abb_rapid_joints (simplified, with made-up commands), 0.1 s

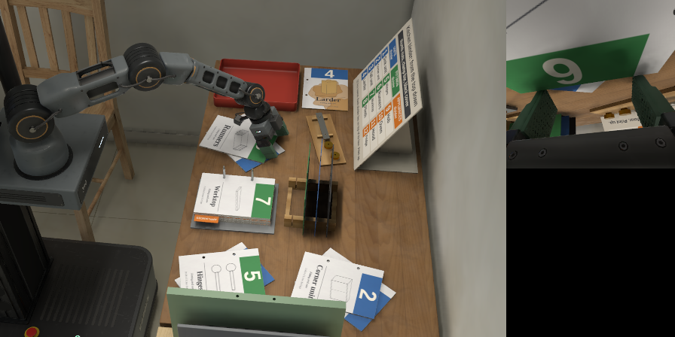R joints -27 71 56 -32 35 65, 677 249 27, 45 -11 -88, 24 97 0, 94. Torso joints 520. Base. Camera 769 -1220 1464, -8 68 -73, 99 11 0
MoveAbsJ [-27.0,71.5,56.2,-32.3,34.9,65.1], v10, fine, tool0;
g_MoveTo 93.7;
Set_torso [520.2];
Set_base [0.0,0.0,0.0];

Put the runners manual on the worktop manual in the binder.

MoveAbsJ [-28.8,67.3,65.0,-33.5,28.0,61.1], v400, fine, tool0;
g_MoveTo 94.0;
Set_base [-0.1,0.0,0.0];
